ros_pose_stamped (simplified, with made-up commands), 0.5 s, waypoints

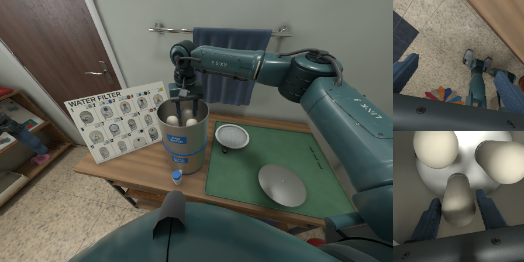R 528 -33 247, 1 1 -100, -9 100 1, 50. L 350 398 304, 1 0 -100, 18 -98 0, 110. Base. Head -8 45. Camera 110 -11 564, 70 -10 -70, -14 -99 0
right_pose: {position: {x: 0.5283, y: -0.0333, z: 0.2466}, orientation: {x: -0.046, y: 0.999, z: 0.003, w: 0.006}}
right_gripper: {position: 0.0501}
left_pose: {position: {x: 0.3505, y: 0.3984, z: 0.3041}, orientation: {x: -0.996, y: -0.090, z: -0.004, w: 0.002}}
left_gripper: {position: 0.1100}
base: {forward: 0.0000, left: 0.0000, turn_left: 0.000}
head: {pan: -0.140, tilt: 0.779}

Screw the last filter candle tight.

right_pose: {position: {x: 0.5283, y: -0.0332, z: 0.2451}, orientation: {x: -0.089, y: 0.996, z: 0.001, w: 0.006}}
right_gripper: {position: 0.0315}
left_pose: {position: {x: 0.3506, y: 0.3983, z: 0.3042}, orientation: {x: -0.996, y: -0.090, z: -0.004, w: 0.002}}
head: {pan: -0.139, tilt: 0.780}
